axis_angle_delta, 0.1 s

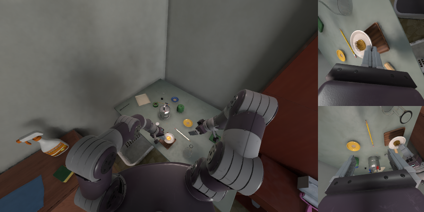R 366 -302 205, 35 25 -90, -56 83 1, 94. L 383 -79 75, -5 -50 -86, 7 86 -50, 5. Base. Camera 21 -10 878, 66 -6 -75, -10 -100 0

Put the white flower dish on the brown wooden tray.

right position: -0.1 -0.5 0.1; rotation: 0.09 0.13 -0.99 1.3
left position: 0.0 0.0 0.1; rotation: -0.86 -0.37 0.37 0.2; gripper: 0.0
base: 0.0 0.0 0.0
